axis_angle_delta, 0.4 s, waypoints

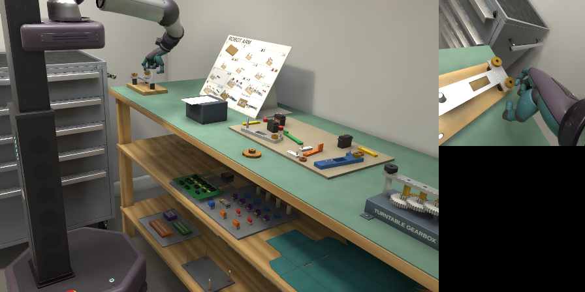R 522 361 913, 0 0 -100, -51 86 0, 25, tips 17 21 106, 15 79 109, 7 44 74, -10 40 66, -21 39 60. Base. Camera -313 -1438 1301, 53 77 -36, 83 -55 4

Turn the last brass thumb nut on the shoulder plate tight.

position: -1.8 -2.2 0.0; rotation: -0.52 -0.48 0.71 0.1; gripper: 2.1; thumb: 0.0 0.0 0.0; index: 0.1 -1.0 -0.2; middle: 0.0 0.0 0.0; ring: 0.0 0.0 0.0; little: 0.0 0.0 0.0
base: 0.0 0.0 -0.1
